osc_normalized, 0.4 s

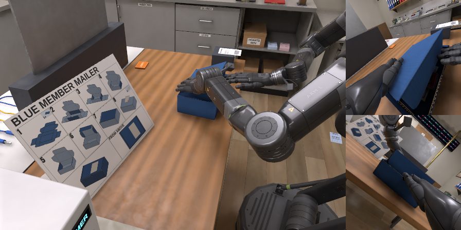R 361 -8 36, 45 14 -88, 84 27 47, 28, tips 56 104 75, 27 144 96, 4 150 105, -18 145 98, -40 123 85. L 494 124 55, -4 -31 -95, -88 46 -11, 29, tips 55 -104 74, 27 -143 95, 4 -153 102, -17 -146 96, -39 -123 85. Base. Camera 142 958 637, 40 -70 -59, -87 -49 0

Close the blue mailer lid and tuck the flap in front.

[-0.127, -0.023, 0.015, 0.000, 0.000, 0.000, 0.38, 0.000, 0.000, 0.000, 0.000, 0.000, 0.000, 0.002, 0.017, -0.020, 0.000, 0.000, 0.000, 0.000, 0.000, 0.000, 0.008, 0.001, -0.085, 0.054, -0.312, 0.002, 0.38, 0.000, 0.000, 0.000, -0.007, 0.005, 0.008, 0.000, 0.000, 0.000, 0.000, 0.000, 0.000, 0.000, 0.000, 0.000, 0.000, 0.000, 0.000]
